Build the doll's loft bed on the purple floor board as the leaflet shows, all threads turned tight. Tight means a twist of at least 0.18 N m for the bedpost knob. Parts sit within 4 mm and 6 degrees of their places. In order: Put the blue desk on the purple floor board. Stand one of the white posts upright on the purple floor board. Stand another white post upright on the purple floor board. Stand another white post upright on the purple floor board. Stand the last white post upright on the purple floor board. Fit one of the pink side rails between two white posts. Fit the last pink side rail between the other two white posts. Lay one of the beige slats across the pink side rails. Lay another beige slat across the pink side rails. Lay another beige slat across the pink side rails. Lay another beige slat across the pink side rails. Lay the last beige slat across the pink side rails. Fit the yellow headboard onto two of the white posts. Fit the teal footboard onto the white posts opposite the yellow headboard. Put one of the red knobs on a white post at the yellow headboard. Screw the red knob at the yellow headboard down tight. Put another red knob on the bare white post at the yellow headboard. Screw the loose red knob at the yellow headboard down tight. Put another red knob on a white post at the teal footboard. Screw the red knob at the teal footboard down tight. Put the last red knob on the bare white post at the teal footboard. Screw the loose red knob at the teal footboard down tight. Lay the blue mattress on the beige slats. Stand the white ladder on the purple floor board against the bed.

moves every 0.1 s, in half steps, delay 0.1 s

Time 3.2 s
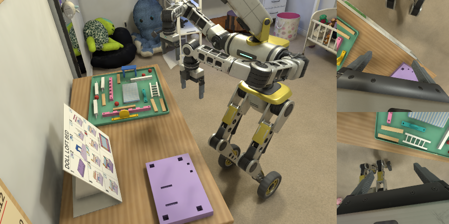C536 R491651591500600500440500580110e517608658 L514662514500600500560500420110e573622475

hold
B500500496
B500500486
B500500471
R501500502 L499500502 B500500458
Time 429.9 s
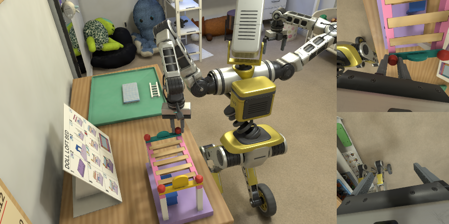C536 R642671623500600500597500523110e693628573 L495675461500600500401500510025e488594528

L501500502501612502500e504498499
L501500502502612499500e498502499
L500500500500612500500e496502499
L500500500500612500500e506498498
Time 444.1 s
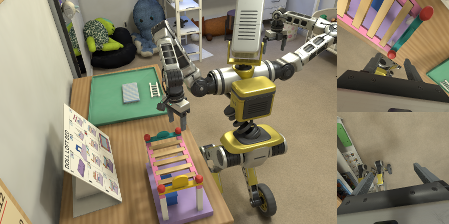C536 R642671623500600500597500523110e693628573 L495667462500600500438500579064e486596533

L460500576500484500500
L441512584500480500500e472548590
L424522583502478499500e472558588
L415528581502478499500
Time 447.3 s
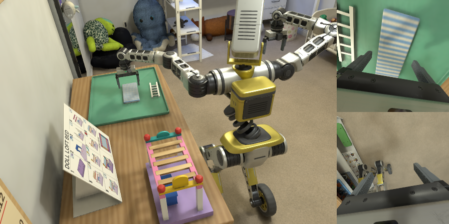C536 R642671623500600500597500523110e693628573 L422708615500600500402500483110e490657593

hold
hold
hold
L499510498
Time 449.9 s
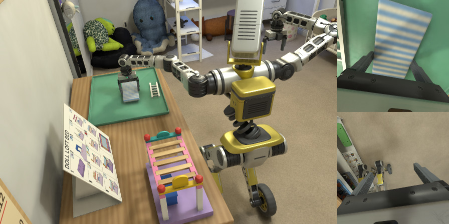C536 R642671623500600500597500523110e693628573 L422716615500600500402500482099e490662593

L500472500
hold
hold
hold
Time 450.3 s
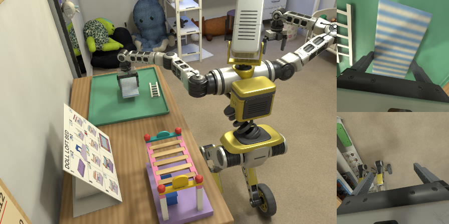C536 R642671623500600500597500523110e693628573 L422710615500600500402500482099e490659593

B497500500
B485500500
B468500500
B455500500
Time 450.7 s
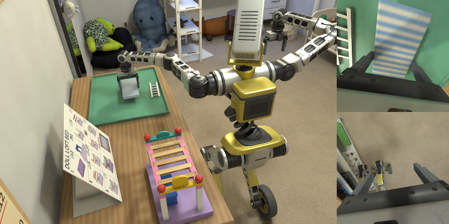C536 R643671620500600499597500523110e693628571 L423711612500600499402500482099e491659591

B449500500
B450500501
B459500501
B473500500
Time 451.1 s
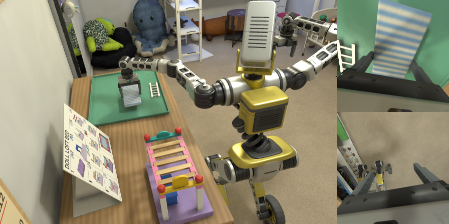C536 R648671598500600500597500523110e698628550 L427710590500600500402500481099e495659570

B489500500
hold
hold
hold
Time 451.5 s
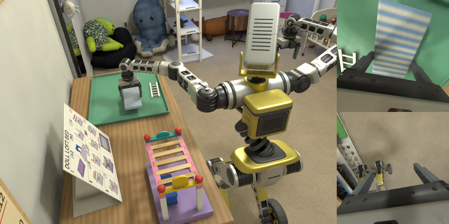C536 R649671594500600500597500523110e700628543 L428711585500600500402500481099e497659563

hold
hold
L507490481
L515480460
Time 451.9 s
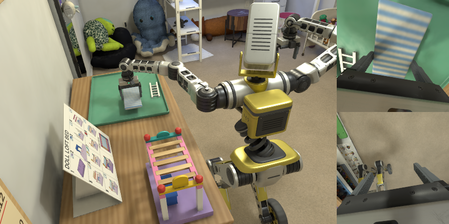C536 R649671594500600500597500523110e700628544 L429710585500600500402500481099e497659563

L522472439
L527466423
L535458406
L538452395
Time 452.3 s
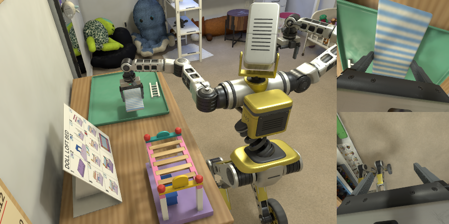C536 R649671594500600500597500523110e700628544 L433705573500600501402500481099e505656566

L540450388498498499500
L540450388
L538450389
L538448389e501444489
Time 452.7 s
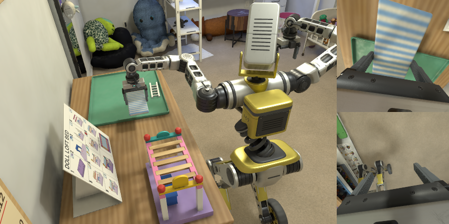C536 R649671594500600500597500523110e700628544 L443693546500600500402500481099e510651567

L540450388e497434484
L540450388499498498500e489444483
L538450389e477452480
L538450389e471450473
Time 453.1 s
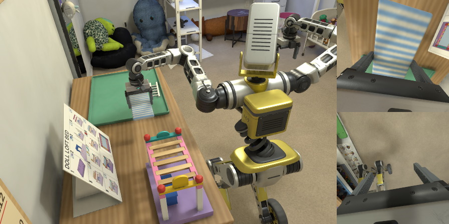C536 R649671594500600500597500523110e700628544 L451682522500600501402500480099e510639564

L540450388498498501500e469446465
L539450386
L538450387
L538454387
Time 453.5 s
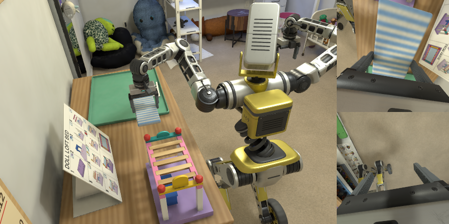C536 R649671594500600500597500523110e700628544 L460671498500600501402500479099e503627557

L541466384
L542480379498498499500e459442425
L541492377e460444414
L541496377
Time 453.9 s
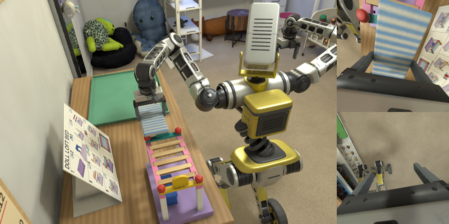C536 R649671594500600500597500523110e700628544 L469665473500600501402500478099e494614543

L543498377
L543498377498498499500e458472393
L542500375
L540502380
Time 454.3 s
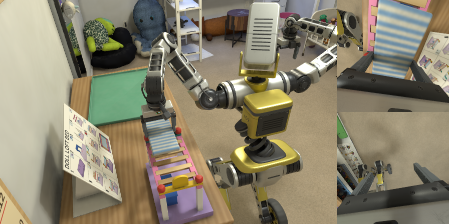C536 R649671594500600500597500523110e700628544 L477665450500600501402500478099e486605521

L535514400
L527528423e482504424
L515534452e469522453
L505532476e467528474
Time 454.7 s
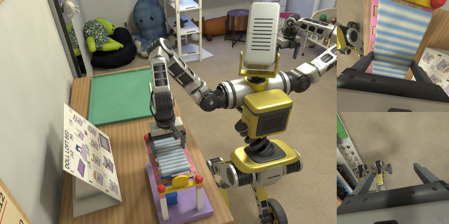C536 R649671594500600500597500523110e700628544 L486670427500600501403500477099e482602499

L503522489e474524489
L502512493e482518495
hold
hold
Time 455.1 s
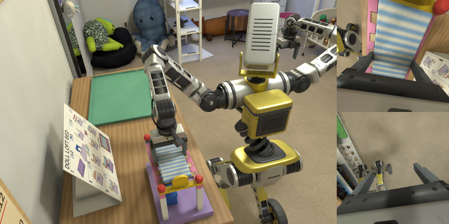C536 R649671594500600500597500523110e700628544 L486674425500600500403500477099e477607495

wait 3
L500500500
hold
hold
L502508501500498500500
L505514503501498502500
L502514501e491506498
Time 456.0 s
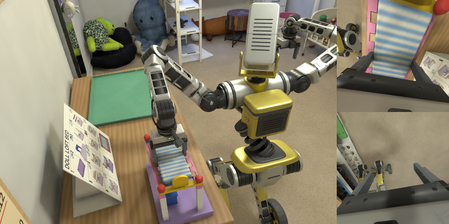C536 R649671594500600500597500523110e700628544 L486675425500600500403500477099e476608495

L500508500e485514498
L500506500e485516500
L500506500e487514500
L500504500
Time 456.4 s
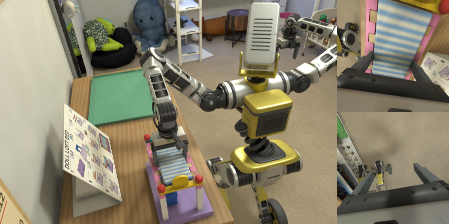C536 R649671594500600500597500523110e700628544 L487677425500600500403500477099e474610495

hold
hold
L500502500500500500511
hold
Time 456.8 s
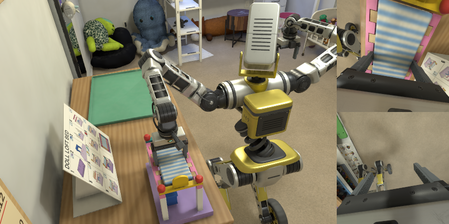C536 R649671594500600500597500523110e700628544 L487678425500600500403500477099e473611495

hold
hold
L500494500
L500484500
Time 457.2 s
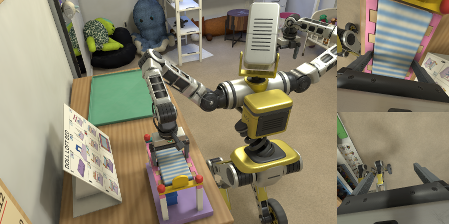C536 R649671594500600500597500523110e700628544 L487678425500600500403500477110e473611495

L500474500
L500468500
L500474500
L500488500
